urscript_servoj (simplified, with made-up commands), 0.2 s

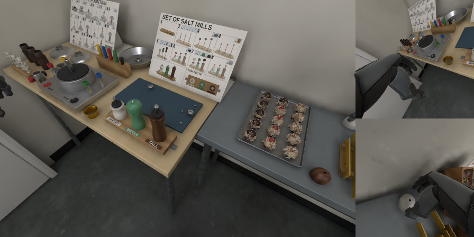R joints 81 83 -119 47 -85 46 -106, 558 -709 911, 10 0 -99, 12 -99 1, 60, tips 17 8 124, 27 85 125, 6 85 124, -13 40 67. L joints 86 131 -80 119 -92 63 -140, 438 445 1107, 0 1 -100, -88 -47 -1, 60, tips 16 -8 124, 27 -85 125, 6 -85 125, -13 -40 66. Torso joints 641. Base. Head 0 49. Camera 127 0 1393, 66 0 -75, 0 -100 0
right: servoj([1.4131, 1.4442, -2.0779, 0.8217, -1.4848, 0.8060, -1.8432])
right: rq_move(95)
right: set_thumb([0.017, 0.008, 0.124])
right: set_index([0.027, 0.085, 0.125])
right: set_middle([0.006, 0.085, 0.124])
right: set_ring([-0.013, 0.040, 0.067])
left: servoj([1.5063, 2.2782, -1.3964, 2.0744, -1.6008, 1.1051, -2.4425])
left: rq_move(95)
left: set_thumb([0.016, -0.008, 0.124])
left: set_index([0.027, -0.085, 0.125])
left: set_middle([0.006, -0.085, 0.125])
left: set_ring([-0.013, -0.040, 0.066])
set_torso([0.641])
set_base([0.000, 0.000, 0.0000])
set_head([-0.0002, 0.8492])

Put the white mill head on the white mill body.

right: servoj([1.3736, 1.4116, -2.0724, 0.7929, -1.4712, 0.7830, -1.8331])
right: rq_move(97)
right: set_thumb([0.017, 0.009, 0.124])
left: servoj([1.5070, 2.2819, -1.3963, 2.0771, -1.5998, 1.1046, -2.4436])
left: set_ring([-0.013, -0.040, 0.067])
set_base([0.000, 0.000, 0.0001])
